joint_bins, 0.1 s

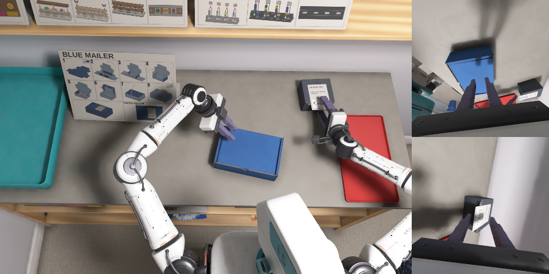R joints 106 51 -122 104 27 -40 -2, 675 -253 892, 86 8 -50, 50 5 87, 56. L joints 113 34 -114 75 142 -73 108, 524 101 941, -11 -52 -85, 98 -21 0, 27. Torso joints 258. Base. Camera 8 183 2127, 39 1 -92, 4 -100 1

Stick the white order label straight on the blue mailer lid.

128 128 128 128 128 128 128 32 128 128 128 128 128 128 128 54 128 128 128 128
